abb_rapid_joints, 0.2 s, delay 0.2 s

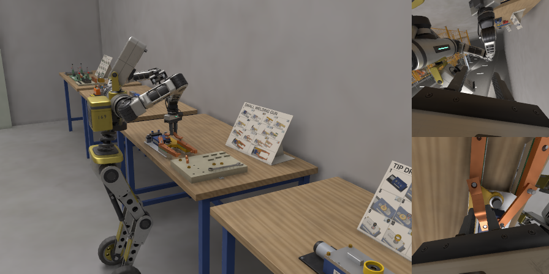R joints 119 8 -122 106 -67 59 146, 364 -1 953, 1 -1 -100, -88 -47 0, 24. L joints 125 77 -114 100 4 80 74, 354 217 1244, -20 -98 -6, 88 -21 43, 56. Torso joints 417. Base. Camera -375 -2223 1664, 38 88 -30, 92 -39 0
T_ROB_R: MoveAbsJ [118.6,7.8,-121.6,106.0,-66.6,59.1,145.7], vmax, fine, tool0;
T_ROB_R: g_MoveTo 23.6;
T_ROB_L: MoveAbsJ [124.7,77.1,-114.1,100.0,3.8,80.1,73.9], vmax, fine, tool0;
T_ROB_L: g_MoveTo 55.9;
Set_torso [417.5];
Set_base [0.0,0.0,0.0];

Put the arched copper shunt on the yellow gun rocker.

T_ROB_R: MoveAbsJ [117.2,7.1,-123.0,106.0,-68.4,57.4,146.6], vmax, fine, tool0;
T_ROB_R: g_MoveTo 0.4;
